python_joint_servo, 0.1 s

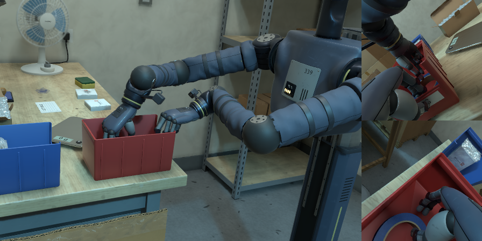R joints 65 32 -64 87 52 -78 37, 618 -139 47, -17 -4 -98, 96 20 -17, 32, tips 15 24 125, 23 71 125, 6 71 125, -10 40 67, -22 39 60. L joints 68 -8 -95 96 8 -104 97, 486 -155 59, 41 1 -91, -91 -1 -41, 0, tips 15 -37 124, 23 -52 125, 6 -52 125, -10 -42 56, -22 -42 51. Torso joints 672. Camera 966 839 546, -45 -82 -35, -89 44 10
right.servo_j([1.139, 0.559, -1.120, 1.522, 0.913, -1.368, 0.640])
right.gripper.move(0.032)
right.move_thumb(0.015, 0.024, 0.125)
right.move_index(0.023, 0.071, 0.125)
right.move_middle(0.006, 0.071, 0.125)
right.move_ring(-0.010, 0.040, 0.067)
right.move_little(-0.022, 0.039, 0.060)
left.servo_j([1.194, -0.132, -1.661, 1.675, 0.146, -1.807, 1.696])
left.gripper.move(0.000)
left.move_thumb(0.015, -0.037, 0.124)
left.move_index(0.023, -0.052, 0.125)
left.move_middle(0.006, -0.052, 0.125)
left.move_ring(-0.010, -0.042, 0.056)
left.move_little(-0.022, -0.042, 0.051)
torso.move(0.672)

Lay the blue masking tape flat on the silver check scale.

right.servo_j([1.113, 0.557, -1.128, 1.513, 0.893, -1.341, 0.642])
right.gripper.move(0.024)
right.move_thumb(0.015, 0.029, 0.125)
right.move_index(0.023, 0.066, 0.125)
right.move_middle(0.006, 0.066, 0.125)
right.move_little(-0.021, 0.039, 0.059)
left.servo_j([1.193, -0.131, -1.662, 1.676, 0.145, -1.807, 1.697])
left.move_thumb(0.016, -0.047, 0.121)
left.move_index(0.022, -0.047, 0.123)
left.move_middle(0.006, -0.047, 0.123)
left.move_ring(-0.010, -0.043, 0.056)
left.move_little(-0.021, -0.042, 0.051)
